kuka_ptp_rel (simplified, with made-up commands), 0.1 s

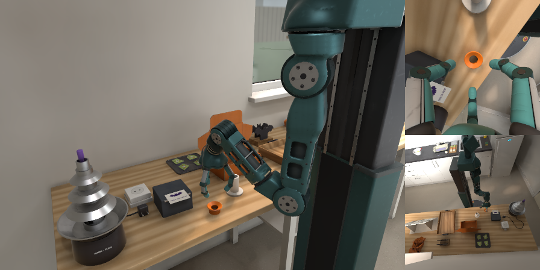R joints 54 -5 139 -21 -98 -157, 215 -249 883, 0 -1 -100, -6 100 -1, 74, tips 0 -45 152, 40 23 153, -39 23 152. Torso joints 665. Base. Camera 548 474 1387, -35 -86 -36, -92 39 -3

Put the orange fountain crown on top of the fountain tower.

PTP_REL {A1 0.12, A2 -1.45, A3 -2.35, A4 0.11, A5 3.58, A6 1.24}
GRIP(75.1)
